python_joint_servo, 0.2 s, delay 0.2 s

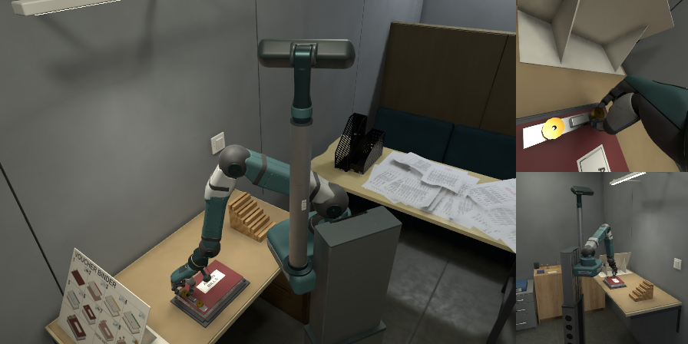R joints -72 54 114 -25 2, 206 503 66, -1 1 -100, 33 94 1, 12, tips 12 27 124, 16 65 125, 7 44 70. Torso joints 879. Base. Camera -770 537 1188, 79 -28 -54, -36 -93 -4
arm.servo_j([-1.258, 0.940, 1.987, -0.439, 0.029])
arm.gripper.move(0.012)
arm.move_thumb(0.012, 0.027, 0.124)
arm.move_index(0.016, 0.065, 0.125)
arm.move_middle(0.007, 0.044, 0.070)
torso.move(0.879)
base.move(0.000, 0.000, 0.000)

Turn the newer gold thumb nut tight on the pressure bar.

arm.servo_j([-1.308, 0.971, 2.048, -0.668, -0.692])
arm.gripper.move(0.009)
arm.move_thumb(0.015, 0.032, 0.124)
arm.move_index(0.015, 0.062, 0.125)
arm.move_middle(0.006, 0.044, 0.075)
base.move(0.000, 0.000, -0.001)
